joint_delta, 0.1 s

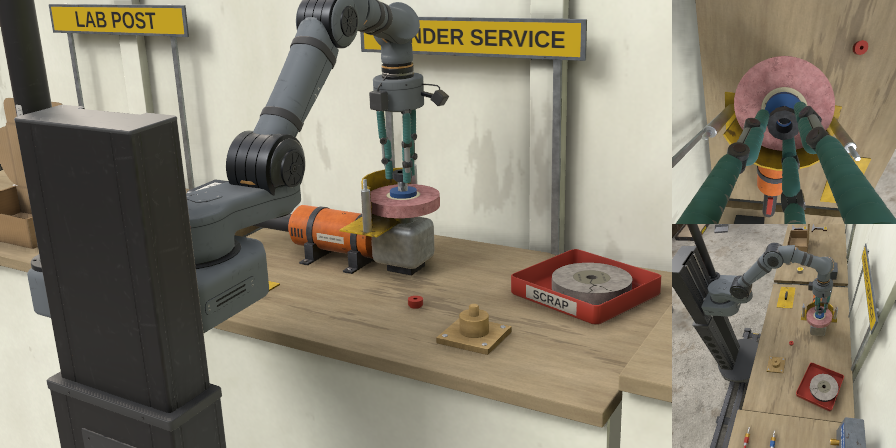R joints 15 -15 38 71 -24 84 -164, 650 -40 213, 1 0 -100, -64 -76 0, 38. Torso joints 750. Camera -927 -972 753, 77 54 -33, 55 -83 -6

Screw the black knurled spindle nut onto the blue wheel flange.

R502497502511506484507495
